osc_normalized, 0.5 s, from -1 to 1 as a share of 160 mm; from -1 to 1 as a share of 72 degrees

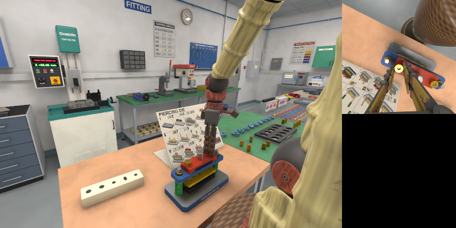R 387 -98 165, 1 1 -100, -59 81 0, 26. Base. Camera -44 337 496, 83 -47 -29, -49 -87 1

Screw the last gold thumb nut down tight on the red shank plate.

[0.000, -0.012, -0.001, -0.003, 0.000, -0.823, 1.00, 0.000, 0.000, 0.000]
